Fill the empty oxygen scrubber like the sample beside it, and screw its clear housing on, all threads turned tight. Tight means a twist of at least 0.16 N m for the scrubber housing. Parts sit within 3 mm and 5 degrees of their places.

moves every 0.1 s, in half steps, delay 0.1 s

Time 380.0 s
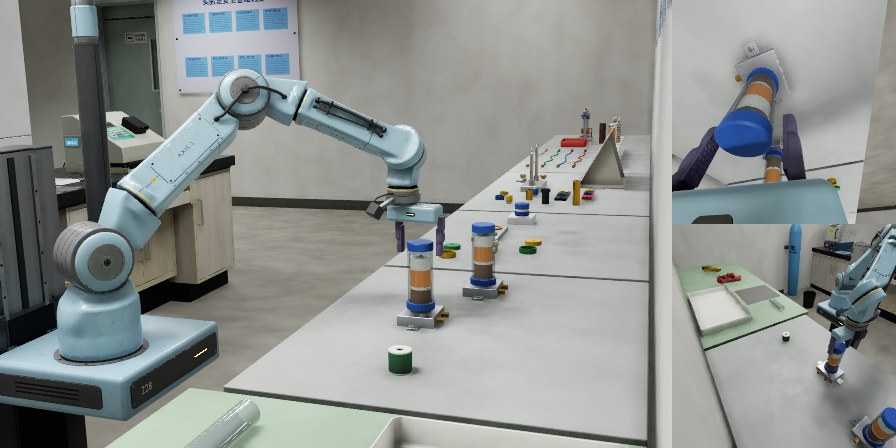C511 R533589644500600500410500544072e456512640

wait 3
R500500500500500500500
hold
hold
R507500497
R513500494e509512505
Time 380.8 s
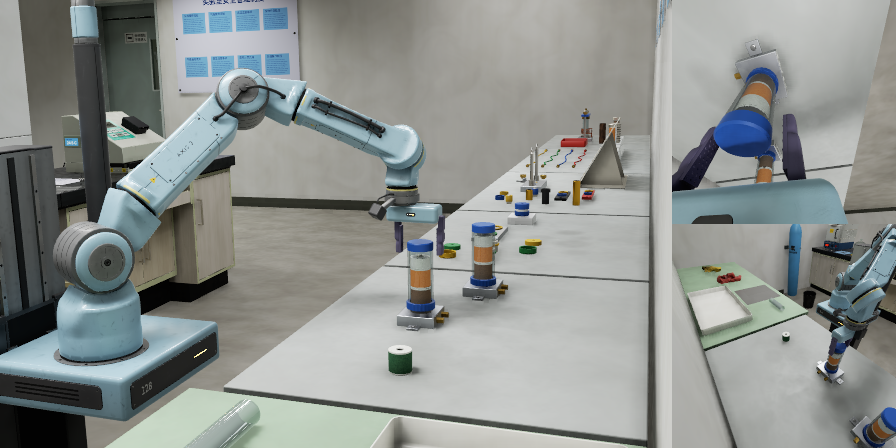C511 R533589643500600500408500539072e456512641

R516500491e510514509
R514500492e510512507
Re505508502
hold
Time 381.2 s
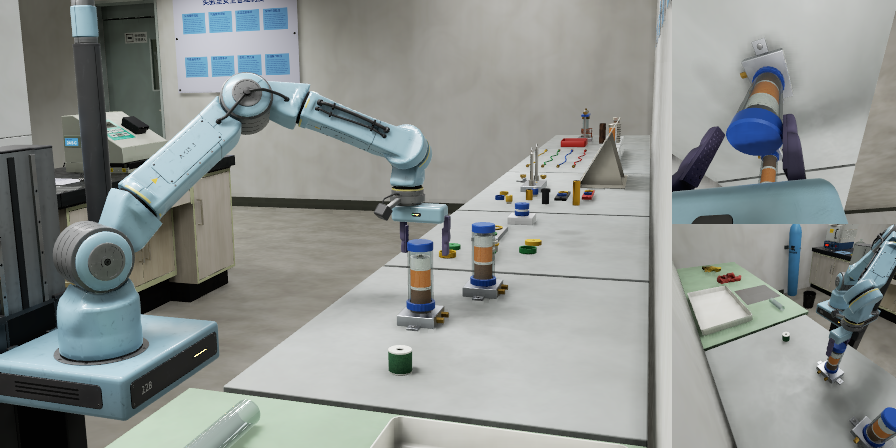C511 R535589642500600500408500539072e458514642

R504502498500500500475
hold
hold
hold
